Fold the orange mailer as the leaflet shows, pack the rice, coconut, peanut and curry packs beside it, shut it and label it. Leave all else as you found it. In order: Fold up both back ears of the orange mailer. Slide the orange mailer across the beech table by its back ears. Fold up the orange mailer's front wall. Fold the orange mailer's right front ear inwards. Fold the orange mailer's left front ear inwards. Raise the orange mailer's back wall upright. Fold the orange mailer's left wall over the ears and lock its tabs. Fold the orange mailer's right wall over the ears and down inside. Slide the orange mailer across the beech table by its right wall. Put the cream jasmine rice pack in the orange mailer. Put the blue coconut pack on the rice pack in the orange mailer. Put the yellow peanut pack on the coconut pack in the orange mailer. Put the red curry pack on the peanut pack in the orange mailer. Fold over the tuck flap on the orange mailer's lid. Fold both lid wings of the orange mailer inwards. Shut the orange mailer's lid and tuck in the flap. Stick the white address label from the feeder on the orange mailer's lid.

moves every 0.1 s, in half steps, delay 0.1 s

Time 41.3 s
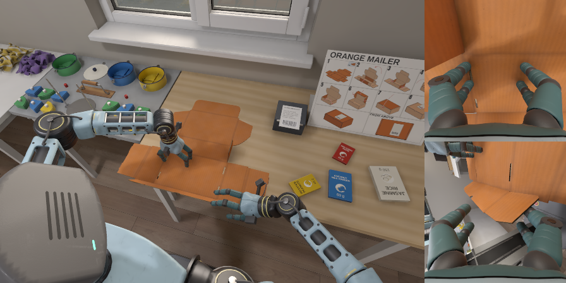C554 R497690322417550525548587486080t519452631i519548631m481548631r481452631e566635239 L451702374501600500596499471080t519549631i519452631m481452631r481548631e379631355

R495482571
R481480567e501516563 Lm500503501
R468482564
R455488559
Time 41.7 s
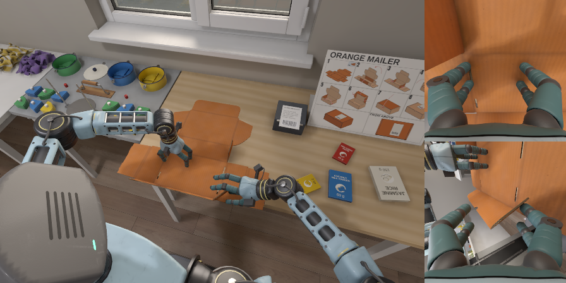C554 R496687335417550524548587486080t519452631i519549631m481548631r481452631e567640252 L451702374501600500596499471079t519548631i519452630m481452631r481548631e379630355

R445494552 Lt500499500i500500501
R440502548
R439508542
R439514530
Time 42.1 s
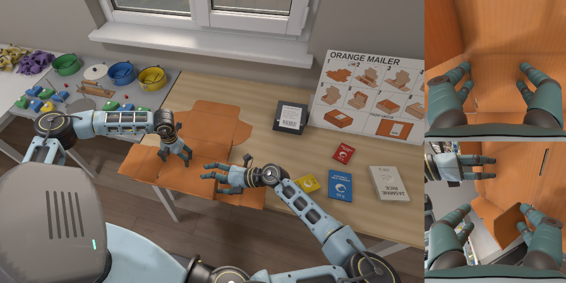C554 R486687343417550524548587486080t519452631i519548631m481549631r481452631e565643263 L451702374500600500596500471080t519548631i519452631m481452631r481548631e379630355

R439516512
R446514496 Lr500504500
R457512484
R473506483m500498500
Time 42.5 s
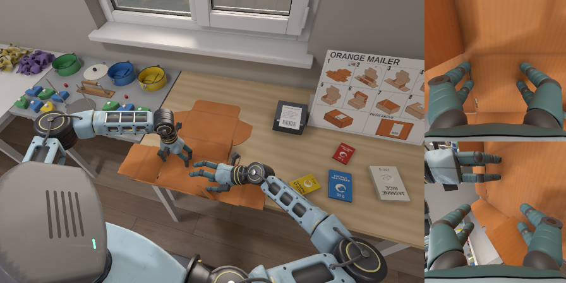C554 R477689344417550525548587486080t519452631i519548631m481549631r481452631e564646268 L451702374500600500596500471080t519548631i519452631m481452631r481548631e379630355

R490502490
R512496507
R534490518m500499501 Li500500499
R551486512
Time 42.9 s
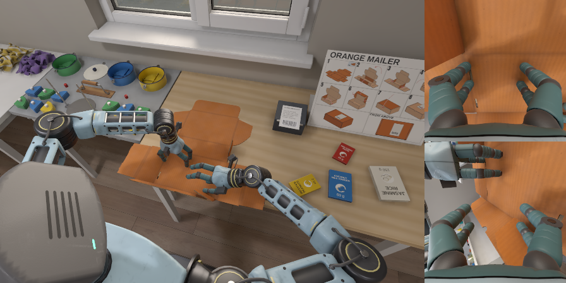C554 R478689344417550525548587486080t519452631i519548631m481547631r481452631e564645268 L451702374500600500596500471079t519548631i519452631m481452631r481548631e379630355

R557482497
R551484488 Lt500500501
R541488485
R531494488 Li500500501
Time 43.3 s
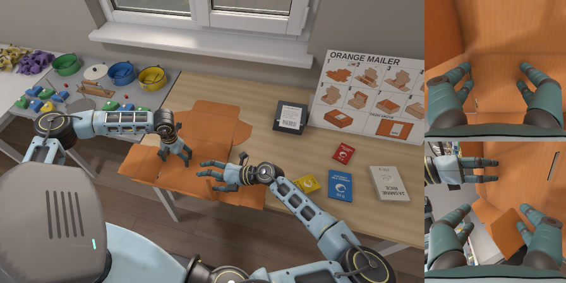C554 R486687344417550525548587486080t519452631i519548631m481547632r481452631e565644263 L451702374500600500596500471079t519548631i519452630m481452631r481549631e379630355

R529494491498500499500m500501499 Lr500502500
R534488495495500489500 Lr500498500
R534476498492500477500
R512454507486498458500 Lr500497500
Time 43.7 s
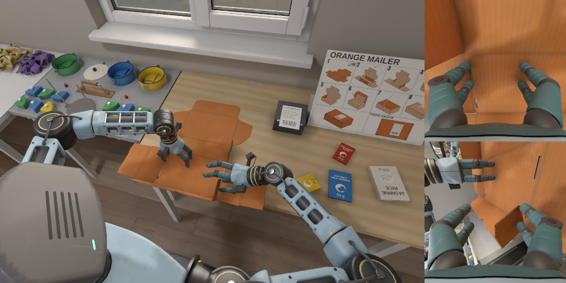C554 R492685342419553525551585485080t519452631i519548631m481548631r481452631e566642260 L451702374501600501596500470079t519548631i519452631m481452631r481550631e379630355

R487434515481500441500t500494500i500506500m500506500r500494500e494450565 L498510499499500502500
R468430524476508435500t500482500i500518500m500518500r500482500e484440597 L498488499
R463440527473522438500t500484500 L494464498498498499500
R462464525473546453500t500489500 L474446498497500480500
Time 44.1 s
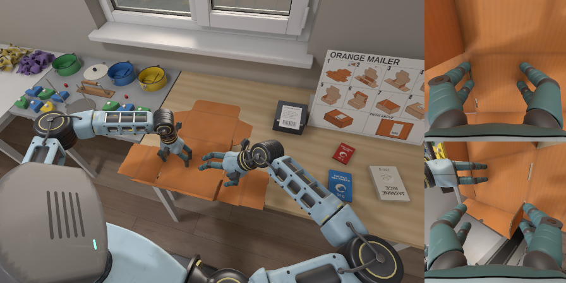C554 R491676344440578517574563475101t519441632i519558632m481558631r481442631e565635268 L451702374500600500596500471080t519548632i519452631m481453632r481548631e379630355

R463486520472566467500 L449442495497502460500m500499500
R461502519471578479500t500499500 L426448496494504444500t500500499m500498499
R460508521470584483500 L416456496493504435500
R461512523470586483500 L414458496492504433500
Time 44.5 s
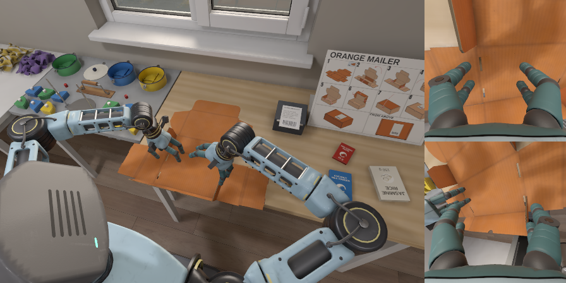C554 R485674349465592520564539434112t519434632i519566631m481566631r481434631e559626285 L442692373528596497591473470079t519548631i519452631m481453631r481548631e355630348

R464516523470586483500 L415462495493504431500
R465518521470586483500e436468577 L419468486492504437500
R465524521470586483500 L424478472490504446500
R466528522470586483500 L431490455487502453500
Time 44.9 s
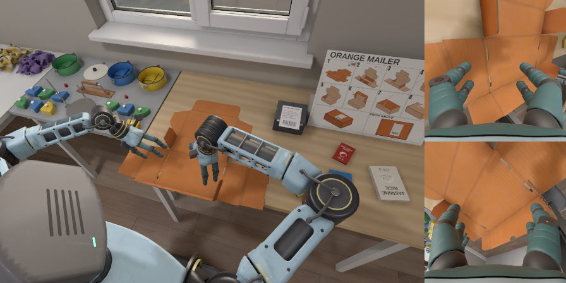C554 R479677353484598515525519405112t519434631i519566631m481566631r481434631e548621298 L429686371560579492574440470080t519548631i519452631m481452631r481548631e334634331

R469534522473584483500 L437500444485502459500
R471542519475576484500 L442506438484504464500
R475552517478566486500 L444508434483504465500
R483568510486544492500 L447510434484504468500
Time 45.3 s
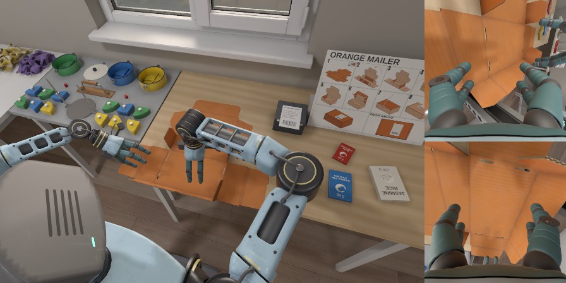C554 R474684357498600503481502402112t519434631i519566631m481566631r481434631e536621309 L419686361576563485559423474080t519548631i519452631m481452631r481548631e324634317

R492578504 L452508440484504471500
R500564497 L466506455488504479500
R502542497 L480504470492502487500
L491502486
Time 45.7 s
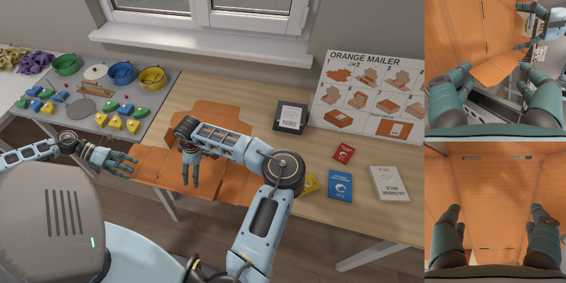C554 R473695358500600500471500404112t519434631i519566631m481566631r481434631e533626311 L412687353584551480547414479080t519548631i519452631m481452631r481548631e321632309

R501508498
hold
hold
hold
hold
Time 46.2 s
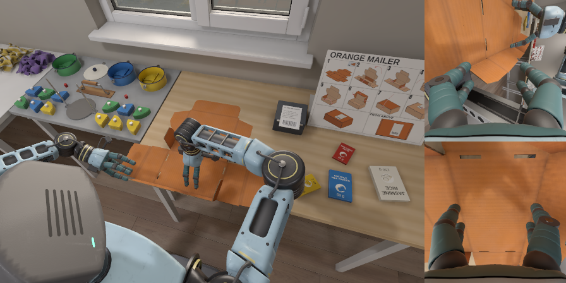C554 R473696358500600500471500404112t519434631i519566631m481566631r481434631e533627311 L412687353584550479546414480080t519548631i519452631m481452631r481548631e321632308

hold
R502498497
R505498496
hold
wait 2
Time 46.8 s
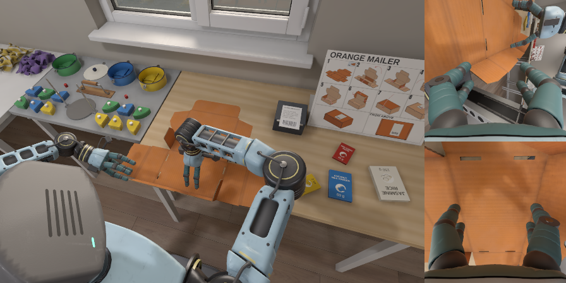C554 R474696358500600500471500404112t519434631i519566631m481566631r481434631e533627311 L412687353584550479546414480080t519548631i519452631m481452631r481548631e321632308

hold
R500514497 L495504469496500502500
R500528497 L490510443492500501500
R501540496 L493512425490502503500
R502540497 L501512427490502503500
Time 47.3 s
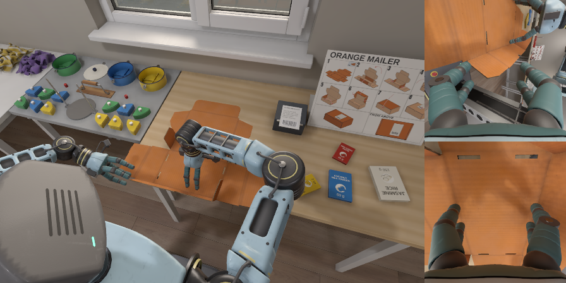C554 R473699358500600500471500404112t519434631i519566631m481566631r481434631e533628311 L410688347584550478547413483080t519548631i519452631m481452631r481548631e320631306

R502528497 L524512443
R501514498 L546512464
L550506499497500500500
Ri500499500 L544502532
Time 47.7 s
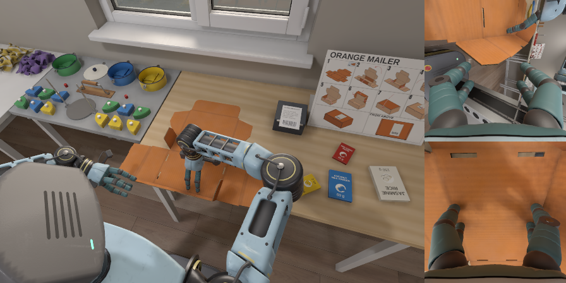C554 R474703357500600500471500404112t519434631i519567631m481567631r481434631e532630312 L416691339583550475548413485080t519548631i519452631m481452631r481548631e320631305

Rm500499501 L534496555
L533492564
Ri500498501r500500501 L536486563
Rm500498501 L542482558
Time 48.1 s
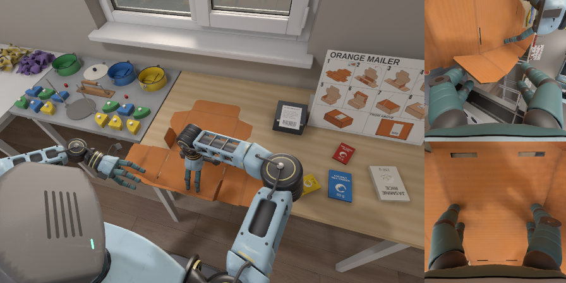C554 R474703357500600500471500404112t519434631i519567630m481567631r481434631e532630312 L421690347583550475548413486080t519548631i519452631m481452631r481548631e322634312

L552480548e527512554
L561482535i500500499e532508555
Ri500498501 L570488523
L574494514
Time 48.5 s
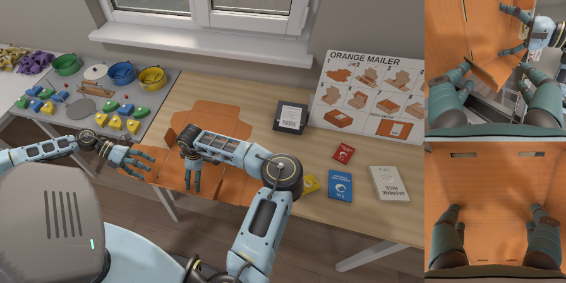C554 R474703357500600500471500404112t519434631i519567631m481567631r481434632e533630312 L430687355583550475548413486080t519548631i519451631m481452631r481548631e327636322

Rm500498501 L576500508
Rt500500499i500497501r500501500 L575508503
Rm500497500 L566512491
L558514478
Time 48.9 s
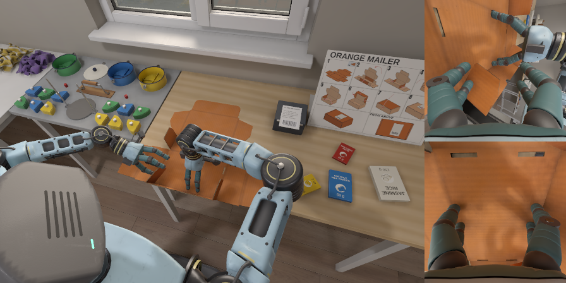C554 R474703357500600500471500404112t519434631i519567631m481567631r481434631e533630312 L442687357583550475548413486080t519548631i519452630m481451631r481548631e333638331

L542512466i500500501
Rm500497501 L527510463m500502501
Rt500500501r500501500 L514506471
L505502486
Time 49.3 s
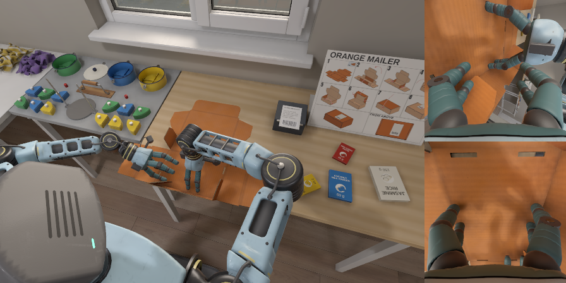C554 R474703357500600500471500404112t519434630i519567631m481566630r481434631e533630312 L449690352583550475548413486080t519548631i519452631m481452631r481548631e337640334

Rm500497502 L492496511
L479492532
Rt500501500i500497501 L464486536
L454484529
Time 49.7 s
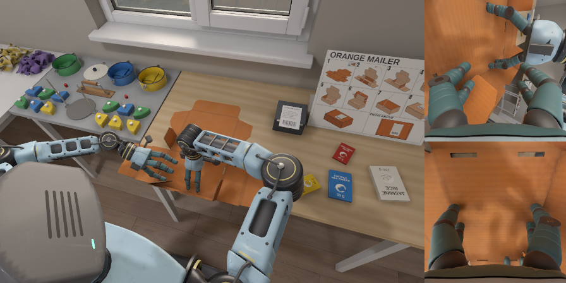C554 R474703357500600500471500404112t519433631i519567631m481566631r481434631e532630312 L447689354583550475548413486080t519548631i519452631m481453632r481548631e336640334

L453486517
Ri500496502 L459488512
Rt500501501 L467492508m500499499
L471494506
